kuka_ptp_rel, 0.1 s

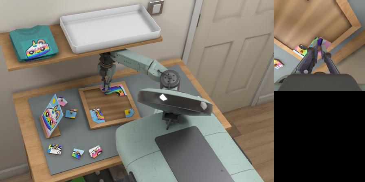R joints 44 109 -93 83 -71 90 88, 799 -15 76, -1 -1 -100, 77 64 -1, 9. Torso joints 582. Base. Camera -504 512 1463, 62 -34 -71, -40 -91 9

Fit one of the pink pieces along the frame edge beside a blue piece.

PTP_REL {A1 -1.08, A2 -0.09, A3 -0.56, A4 -0.32, A5 0.01, A6 -0.49, A7 3.64}
GRIP(6.1)
